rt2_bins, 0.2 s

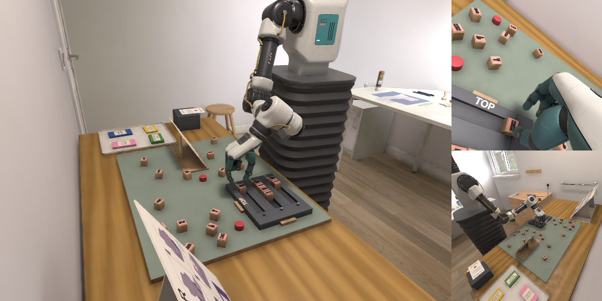R 426 -456 77, 0 -2 -100, 2 -100 2, 16, tips 15 25 124, 15 69 125, 7 44 71, -10 41 62, -21 39 56. Base. Camera 1138 -700 534, -86 25 -44, 27 96 2

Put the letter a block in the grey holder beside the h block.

0 128 104 131 128 128 150 211 128 128 128 128 128 128 129 128 127 128 128 129 128 128 129 128 128 128
